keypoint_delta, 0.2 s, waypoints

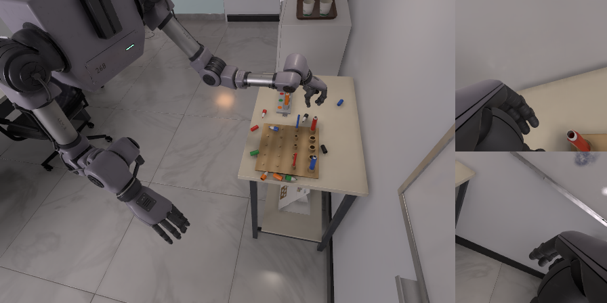R -236 641 295, 0 100 0, 88 0 -47, 96, tips 15 -12 123, 26 105 124, 5 106 125, -16 106 122, -40 102 103. L 296 703 814, -1 100 0, -95 -1 -30, 28, tips 15 -25 124, 22 -69 125, 5 -69 125, -11 -40 66, -27 -38 59. Base. Camera 849, -8 77 63, 100 10 0

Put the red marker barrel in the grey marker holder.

R500501500500499501500499501 L507507465497501498506500500t500501500i500501499m500500500r500500501l500501500 B500500500
